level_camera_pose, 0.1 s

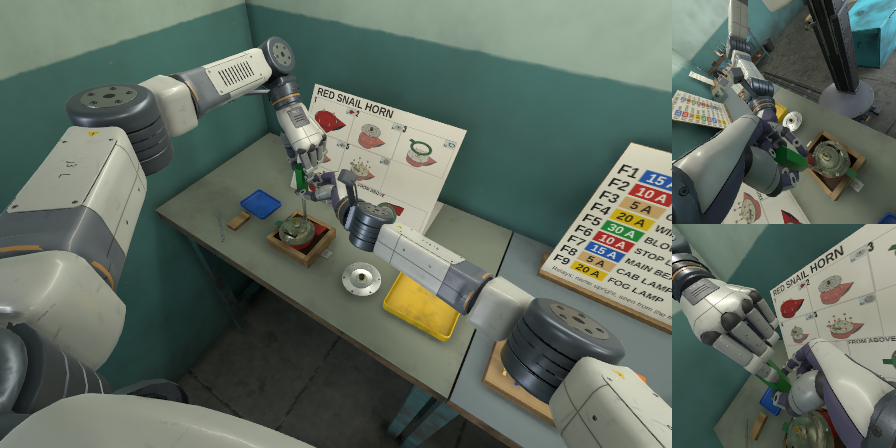R -73 484 552, -88 31 35, 37 0 93, 12, tips 15 28 124, 15 64 125, 7 45 63, -10 43 56, -22 42 51. L -76 442 554, 0 100 0, -59 0 81, 24, tips 15 -20 124, 15 -74 125, 6 -43 74, -10 -40 66, -22 -40 59. Base. Head 24 48. Camera 649, 0 74 67, 100 0 0
R482621388412531535537500593012t500500500i500500500m500500500r500500500l500500500 L481611388500600500441500581024t500500500i500500500m500500500r500500500l500500500 B500500500 E500500

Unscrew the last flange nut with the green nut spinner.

R482621388412531535537500593009t500499500i500501500 L481611389500600500441500581016t500495500i500505500m500500499 E499500
